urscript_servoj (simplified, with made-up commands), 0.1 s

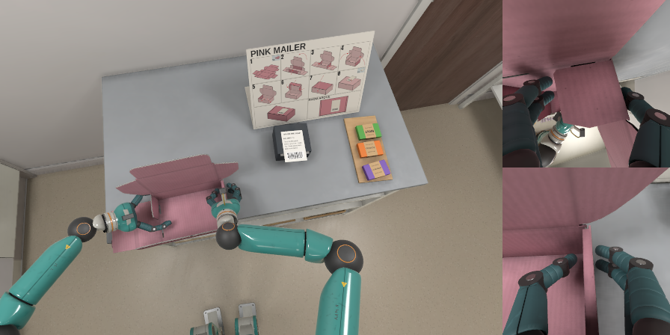R joints 72 46 -73 105 -152 72 -8, 582 -112 899, 72 1 -69, 3 -100 2, 25, tips 0 -22 145, 12 21 146, -12 21 146. L joints 66 56 -70 79 -40 38 -3, 561 103 899, 22 -83 -52, 96 10 25, 95, tips 0 57 145, 12 -56 147, -12 -55 147. Torso joints 482. Base. Camera 341 -154 1852, 30 -7 -95, -18 -98 1
right: servoj([1.2633, 0.8049, -1.2818, 1.8289, -2.6566, 1.2603, -0.1366])
right: rq_move(204)
right: set_thumb([0.000, -0.022, 0.145])
right: set_index([0.012, 0.021, 0.146])
right: set_middle([-0.012, 0.021, 0.146])
left: servoj([1.1506, 0.9850, -1.2261, 1.3865, -0.6975, 0.6568, -0.0520])
left: rq_move(63)
left: set_thumb([0.000, 0.057, 0.145])
left: set_index([0.012, -0.056, 0.147])
left: set_middle([-0.012, -0.055, 0.147])
set_torso([0.482])
set_base([0.000, 0.000, 0.0000])

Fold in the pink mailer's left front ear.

right: servoj([1.2581, 0.8012, -1.2855, 1.8166, -2.6673, 1.2427, -0.1419])
right: rq_move(215)
right: set_thumb([0.000, -0.021, 0.145])
right: set_index([0.012, 0.020, 0.146])
right: set_middle([-0.012, 0.020, 0.146])
left: servoj([1.1336, 0.9796, -1.2334, 1.3970, -0.7149, 0.6252, -0.0674])
left: rq_move(51)
left: set_thumb([0.000, 0.056, 0.145])
left: set_index([0.012, -0.067, 0.145])
left: set_middle([-0.012, -0.056, 0.147])
set_torso([0.481])
set_base([0.000, 0.000, 0.0001])
